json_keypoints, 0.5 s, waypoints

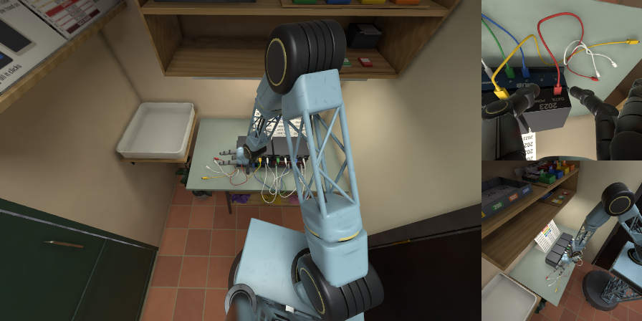R 556 379 139, 29 30 -91, -32 92 20, 57, tips 0 -55 176, 30 125 157, 0 25 178, -30 125 157. Base. Camera 8 224 1000, 53 16 -83, 28 -96 0
{"arm": {"points": [521.0, 342.5, 248.3, 567.9, 343.1, 131.4, 543.3, 414.0, 147.0], "thumb": [0.0, -54.7, 176.1], "index": [30.3, 125.1, 156.7], "middle": [0.0, 25.3, 178.3], "ring": [-30.3, 125.1, 156.6]}, "base": [0.0, 0.0, 0.000]}

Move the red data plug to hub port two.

{"arm": {"points": [491.2, 352.0, 224.1, 565.9, 353.7, 126.0, 548.8, 406.9, 129.9], "thumb": [0.0, -32.9, 176.2], "index": [30.3, 125.0, 156.8], "middle": [0.0, 24.5, 177.9], "ring": [-30.3, 125.2, 156.6]}, "base": [0.2, 0.0, 0.000]}
